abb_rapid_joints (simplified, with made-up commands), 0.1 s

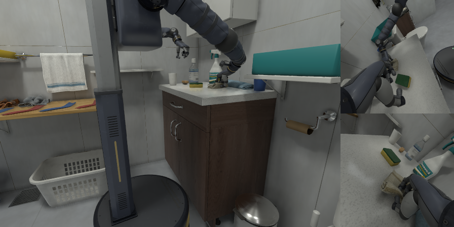R joints 58 3 -66 43 97 -56 -69, 598 83 866, 1 17 -99, 3 98 17, 1, tips 18 36 105, 19 58 107, 6 45 62, -10 43 56, -22 42 51. L joints 96 81 -99 108 120 -64 -57, 439 325 1063, 1 0 -100, -25 97 0, 24, tips 17 -20 106, 16 -75 108, 6 -43 74, -10 -40 66, -22 -39 59. Torso joints 770. Base. Camera -162 -812 1000, 38 89 -26, 91 -41 -3
T_ROB_R: MoveAbsJ [58.3,2.8,-66.5,43.2,96.8,-55.5,-68.6], v10, fine, tool0;
T_ROB_R: g_MoveTo 0.7;
T_ROB_R: Set_thumb [17.7,36.0,104.9];
T_ROB_R: Set_index [18.7,58.3,106.6];
T_ROB_R: Set_middle [6.3,45.0,62.5];
T_ROB_R: Set_ring [-10.1,42.7,55.7];
T_ROB_R: Set_little [-21.8,41.5,51.1];
T_ROB_L: MoveAbsJ [96.3,81.4,-99.3,107.6,120.4,-63.7,-57.3], v10, fine, tool0;
T_ROB_L: g_MoveTo 24.3;
T_ROB_L: Set_thumb [16.8,-19.6,106.5];
T_ROB_L: Set_index [16.3,-74.6,107.7];
T_ROB_L: Set_middle [6.4,-43.3,74.4];
T_ROB_L: Set_ring [-9.9,-40.0,65.8];
T_ROB_L: Set_little [-21.7,-39.4,59.1];
Set_torso [770.5];
Set_base [0.0,0.0,0.0];

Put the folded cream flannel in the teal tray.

T_ROB_R: MoveAbsJ [58.8,3.5,-66.0,45.1,96.8,-56.1,-67.5], v80, fine, tool0;
T_ROB_R: g_MoveTo 0.0;
T_ROB_R: Set_thumb [18.7,44.5,101.0];
T_ROB_R: Set_index [20.4,49.6,102.2];
T_ROB_R: Set_middle [6.3,45.0,62.4];
T_ROB_R: Set_ring [-10.6,42.5,55.9];
T_ROB_R: Set_little [-21.4,41.5,51.3];
T_ROB_L: g_MoveTo 24.8;
T_ROB_L: Set_thumb [16.5,-19.6,107.2];
T_ROB_L: Set_index [15.9,-74.9,107.6];
T_ROB_L: Set_middle [6.4,-43.3,74.6];
T_ROB_L: Set_little [-21.3,-39.4,58.7];
